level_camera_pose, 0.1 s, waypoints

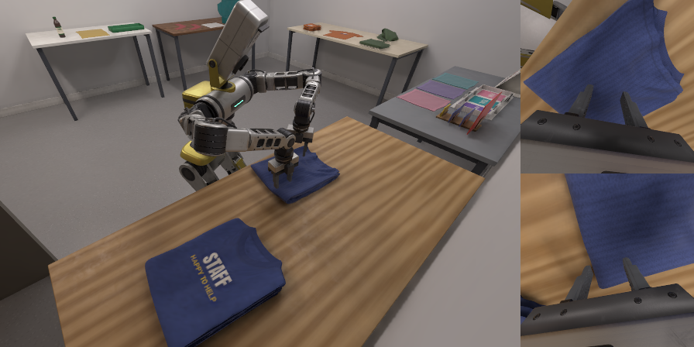R 106 669 726, 6 100 4, 83 -7 56, 55. L 178 638 885, 1 100 0, 97 -1 -24, 50. Base. Camera 1540, 1 65 76, 100 -2 0
R526667432506600504583493556055 L544660471501600500597499476050 B500500500

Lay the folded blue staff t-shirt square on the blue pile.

R526668426511599507582487555056 L532660470503600502600497501052
